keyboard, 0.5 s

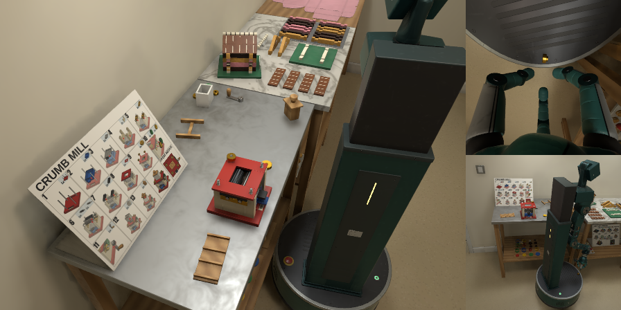R 541 1320 1064, 0 100 0, -61 0 80, 37, tips 0 -27 152, 23 13 152, -23 13 152. Base. Camera 1700, 0 69 72, 100 0 0

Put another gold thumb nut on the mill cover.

> f39
